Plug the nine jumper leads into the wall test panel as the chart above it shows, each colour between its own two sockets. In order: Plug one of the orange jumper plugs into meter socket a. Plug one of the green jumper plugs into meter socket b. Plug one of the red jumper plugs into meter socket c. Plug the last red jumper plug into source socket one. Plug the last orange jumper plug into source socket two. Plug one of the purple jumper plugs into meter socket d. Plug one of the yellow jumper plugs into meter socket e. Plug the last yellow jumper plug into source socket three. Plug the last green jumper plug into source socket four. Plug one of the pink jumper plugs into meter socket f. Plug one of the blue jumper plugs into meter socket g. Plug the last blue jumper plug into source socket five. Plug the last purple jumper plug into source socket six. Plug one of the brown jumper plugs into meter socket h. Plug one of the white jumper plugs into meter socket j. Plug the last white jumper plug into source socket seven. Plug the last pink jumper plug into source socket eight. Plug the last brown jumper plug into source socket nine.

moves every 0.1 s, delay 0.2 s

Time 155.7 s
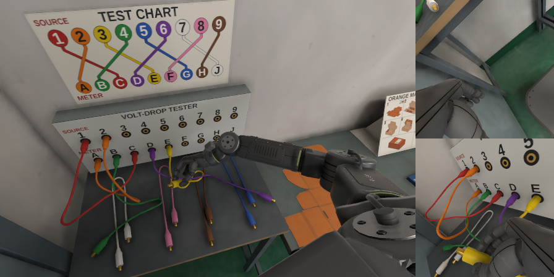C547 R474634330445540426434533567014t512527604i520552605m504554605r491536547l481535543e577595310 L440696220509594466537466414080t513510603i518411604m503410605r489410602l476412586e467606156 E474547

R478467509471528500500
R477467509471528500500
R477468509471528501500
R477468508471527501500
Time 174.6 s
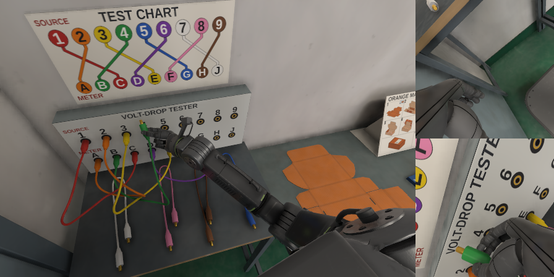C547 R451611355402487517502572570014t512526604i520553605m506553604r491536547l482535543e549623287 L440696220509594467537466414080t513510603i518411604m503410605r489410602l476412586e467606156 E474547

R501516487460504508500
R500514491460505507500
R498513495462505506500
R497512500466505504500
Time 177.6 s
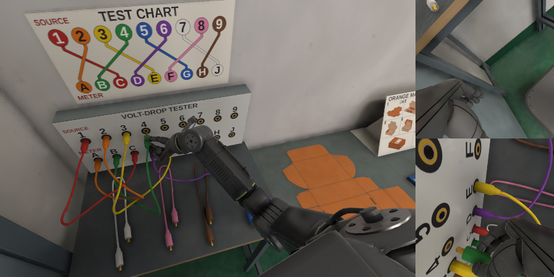C547 R449623358405493530492600497014t513527604i520553605m506553604r491536547l482535543e540621291 L440695220509594467537466414080t513510603i518411604m503410605r489410602l476412586e468606156 E474547

R498500508
R498499507
R499499507
R499499507
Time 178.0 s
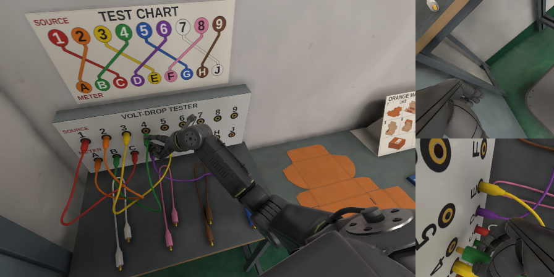C547 R448623360404493528492600497014t513527604i520553605m506553604r491536547l482535543e539620293 L441695220509594467537466414080t513510603i518411604m503410605r489410602l476412586e468606156 E474547

R499499507t505524490i499488496m499488495
R499499505
hold
hold
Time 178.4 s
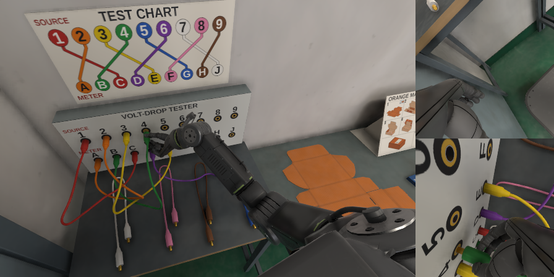C547 R447623363404493528492600497014t513527604i520553605m505553604r491536547l482535543e538619295 L440695220509594467537466414080t513510603i518411604m503410605r489410602l476412586e468606156 E474547

hold
R499500505t505529486i497486495m499486493
R498499509t506535481i497482493m499483491
R497499512t506536480m499482491
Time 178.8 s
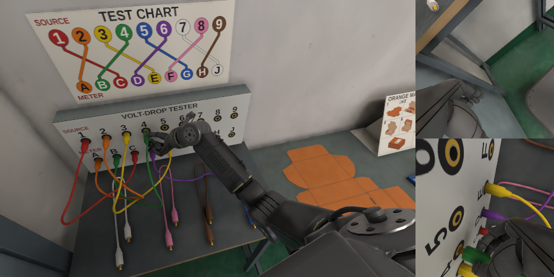C547 R447623363404493528492600497014t513527604i520553605m505553604r491536547l482535543e537619295 L440695220509594467537466414080t513510603i518411604m503410605r489410602l476412586e467606157 E474547

R497499514t507537479i497481492m499481490
R497499515
R496498516
R496499516i498480492m502482491
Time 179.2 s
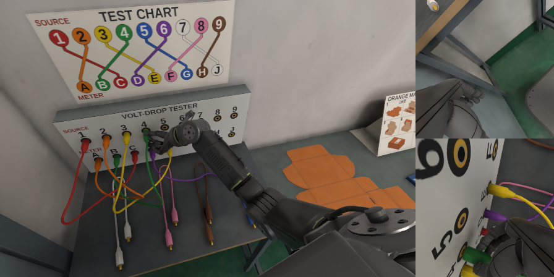C547 R446623366404493527492600497013t510527604i519553605m502553604r491536547l482535543e536617298 L440695221509594467537466414080t513510603i518411604m503410605r489410602l476412586e467606158 E474547

R496499516t508537479m503483492
hold
R497499512
R498499507
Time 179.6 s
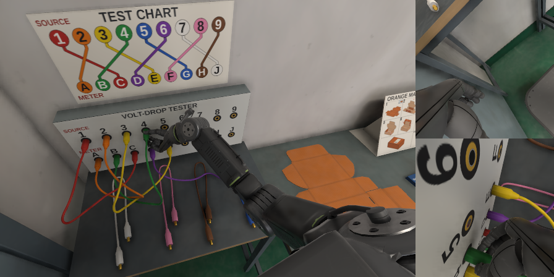C547 R446623368404493527492600497013t509528603i518554605m503553604r491536547l482535543e534616300 L440695221509594467537466414080t513510603i518411604m503410605r489410602l476412586e467606158 E474547

R499499502
R500500498
R501500495
R501500495
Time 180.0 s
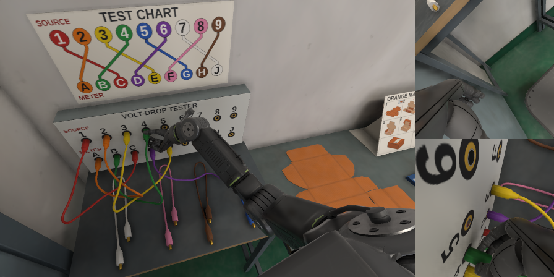C547 R446623367404493528492600497013t510528604i519553605m503553604r491536547l482535543e535617298 L440695221509594467537466414080t513510603i518411604m503410605r489410602l476412586e467606158 E474547

hold
hold
hold
hold
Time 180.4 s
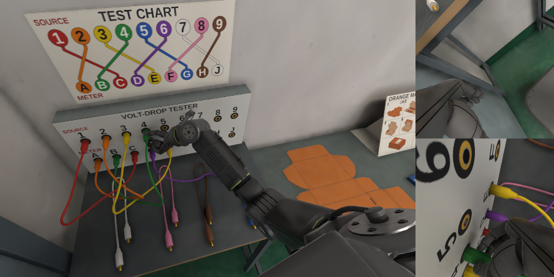C547 R447623365404493528492600497013t511527604i519553605m504553604r491536547l482535543e536618296 L441695220509594466537466414080t513510603i518411604m503410605r489410602l476412586e468606156 E474547

Rt502521492i499490497m500491496
Rt499500500i499500500m500499500
Rt500499500i500501500m500501500
Rt500499500i500502500m500502500
Rt500499500i500502500m500502500
Rt500498500i500502500m500502500
Rt500493500i500505500m500506500r500498502l500499502
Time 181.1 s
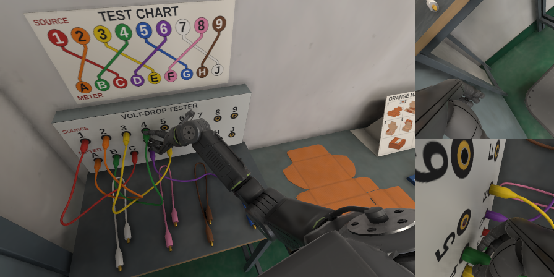C547 R447623365404493528492600497018t512524604i519555605m504555605r491536547l482535543e536618296 L441695220509594466537466414080t513510603i518411604m503410605r489410602l476412586e468606156 E474547

Rt501494500i500504500m501505500r500499503
Rt501496500m501502500r501498504l501498505
Ri501501500r500499505l500500503
R505498499l500500503
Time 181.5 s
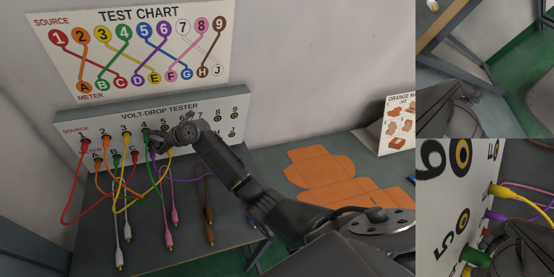C547 R447624365404493528492600497029t512519604i519560605m504560605r491535550l481534545e536618296 L440695220509594467537466414080t513510603i518411604m503410605r489410602l476412586e468606156 E474547

R512496499m500500501r500500503
R520487499
R526474498l501500501
R527457499505494499500r500500501e523491514
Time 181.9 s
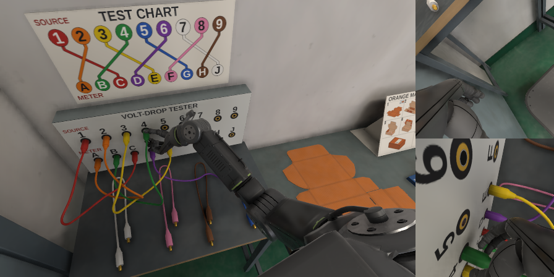C547 R448623365404493528492600497029t512518604i520560605m505560605r491534554l481534548e538618296 L441695220509594467537466414080t513510603i518411604m503410605r489410602l476412586e468606156 E474547

R524441500513484498500m500497499e525480529
R518429500520474497500l500499501e532463545
R514422499525468497500e537448555
R512423495527466498500e540439555
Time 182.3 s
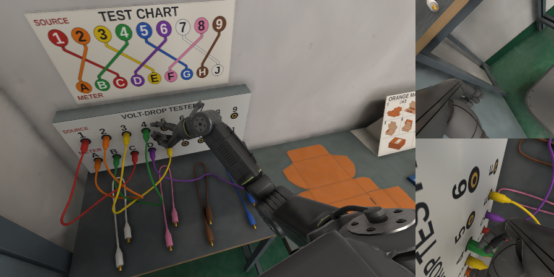C547 R456610365402493520494600503030t512518604i520560605m505560606r492534555l482534549e546614302 L440696220509594467537466414080t513510603i518411604m503410605r489410602l476412586e467606156 E474547

R513430487528465499500e537443544
R515444476529465500500e535451531
R516458464530465502500e531466517
R517474453531466503500e534475507
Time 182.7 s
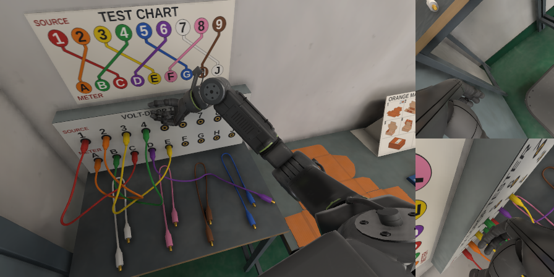C547 R459588362401495484491595528030t512518604i520560605m505560606r492534555l482533550e557597316 L440696220509594466537466414080t513510603i518411604m503410605r489410602l476412586e467606156 E474547

R518488443531466505500e533488497
R518502436531466505500e532499489
R519514430530466506500e530507483
R518521428530466506500
